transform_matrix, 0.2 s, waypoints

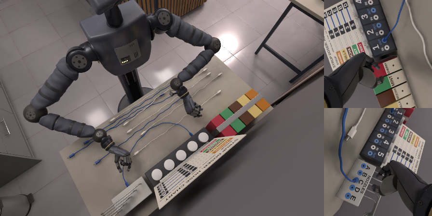R 569 -313 991, 87 -38 -33, 40 92 -2, 13, tips 16 27 125, 15 66 125, 6 43 74, -10 40 66, -21 39 60. L 517 220 990, 60 67 -44, -74 67 3, 12, tips 15 -28 124, 16 -67 125, 6 -43 74, -10 -40 66, -21 -39 59. Base. Camera 718 -151 1937, -34 18 -92, 52 85 -2
right matrix: -0.308 0.396 0.865 0.569 0.109 0.918 -0.381 -0.313 -0.945 -0.023 -0.325 0.991; gripper: 0.013; thumb: 0.016 0.027 0.125; index: 0.015 0.066 0.125; middle: 0.006 0.043 0.074; ring: -0.010 0.040 0.066; little: -0.021 0.039 0.060
left matrix: -0.315 -0.738 0.597 0.517 -0.312 0.674 0.669 0.220 -0.896 0.025 -0.443 0.990; gripper: 0.012; thumb: 0.015 -0.028 0.124; index: 0.016 -0.067 0.125; middle: 0.006 -0.043 0.074; ring: -0.010 -0.040 0.066; little: -0.021 -0.039 0.059
base: 0.000 0.000 0.000

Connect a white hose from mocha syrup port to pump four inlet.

right matrix: -0.247 0.535 0.808 0.556 0.119 0.844 -0.522 -0.298 -0.962 -0.032 -0.272 0.992; thumb: 0.015 0.027 0.125; index: 0.015 0.067 0.125; middle: 0.006 0.044 0.074; little: -0.021 0.039 0.059
left matrix: -0.268 -0.832 0.486 0.503 -0.348 0.554 0.756 0.259 -0.898 0.033 -0.438 0.992; thumb: 0.016 -0.028 0.124; index: 0.015 -0.066 0.125
